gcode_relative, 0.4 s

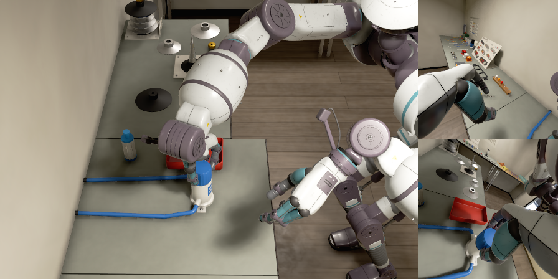R 753 178 117, -1 2 -100, -63 -78 -1, 48, tips 22 22 153, 30 92 154, 6 90 154. L 644 426 249, 60 -33 -72, -49 -87 -1, 26, tips 22 -26 153, 22 -91 155, 8 -55 93. Camera 898 1057 1114, -13 -70 -70, -98 20 -1

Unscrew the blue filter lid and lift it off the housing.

T1 G91 G1 X0.3 Y0.1 Z1.2 A-0.2 B-0.5 C43.9 S33.2
T2 G91 G1 X0.1 Y-0.2 Z0.0 A0.0 B0.0 C0.0 S26.6
